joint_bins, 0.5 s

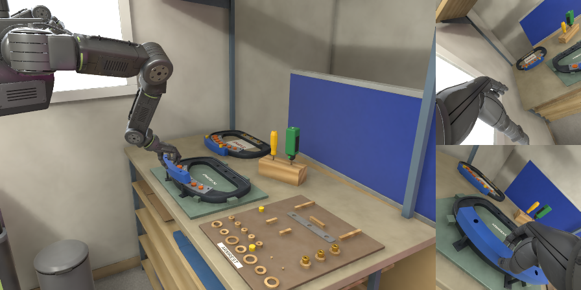R joints 85 5 -145 93 28 -65 145, 507 -68 110, 16 -2 -99, 96 -23 16, 20, tips 13 23 104, 20 56 105, 5 56 104, -9 36 47, -18 35 42. L joints -67 78 95 128 86 -81 27, 383 401 499, 1 0 -100, -100 0 -1, 81, tips 13 10 103, 18 -89 104, 3 -90 105, -11 -90 102, -24 -88 86. Torso joints 902. Base. Camera -148 -1087 609, 62 71 -33, 74 -67 -2

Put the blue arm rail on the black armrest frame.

111 137 140 125 109 116 121 18 128 128 128 128 128 128 128 128 128 128 128 128 128 128 128 128 128 128 128 128 128 128 255 128 128 128 128 128 128 128 128 128 128 128 128 128 128 128 128 128 128 128
